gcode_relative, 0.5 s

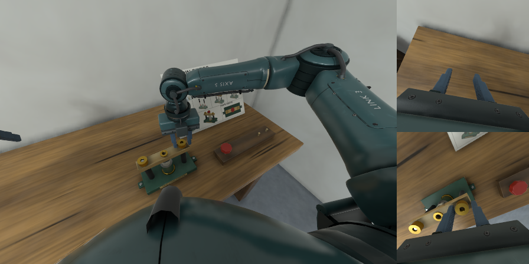R 406 -13 144, 1 0 -100, 9 -100 0, 39. L 449 497 206, 55 19 -81, 34 -94 1, 50. Base. Head -11 46. Camera 108 -15 498, 68 -13 -72, -18 -98 0

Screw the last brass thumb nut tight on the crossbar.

T1 G91 G1 X0.0 Y0.0 Z0.4 A0.1 B0.0 C18.7 S39.0
